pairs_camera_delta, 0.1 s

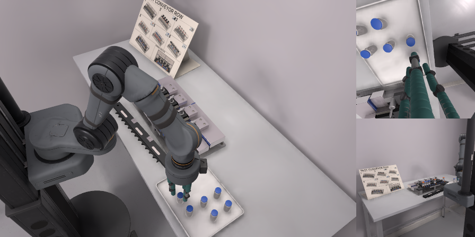R 10 246 910, -2 66 75, -48 66 -58, 36. Base. Camera 1746, 1 -66 -75

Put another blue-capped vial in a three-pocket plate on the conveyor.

position x=-1 y=+2 z=+3 rotation rx=-0.1 ry=+0.1 rz=-0.1 | base forward=+0 left=+0 turn_left=+0.0
